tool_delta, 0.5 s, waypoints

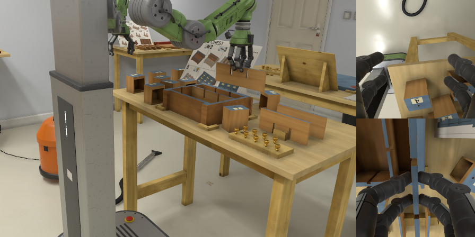R 256 239 1353, 2 100 -2, 79 0 62, 1, tips 18 -9 145, 18 8 146, -18 9 146, -18 -9 146. L -293 260 1812, 0 100 0, 87 0 50, 87, tips 18 52 146, 18 -52 147, -18 -52 147, -18 52 147. Base. Camera 435, 1 32 95, 100 -4 0

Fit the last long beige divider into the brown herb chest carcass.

R577387500500499500499t500523486i500465476m500465477r500536476 L500499500500500500499t500500500i500501499m500501499r500499499 B500500500
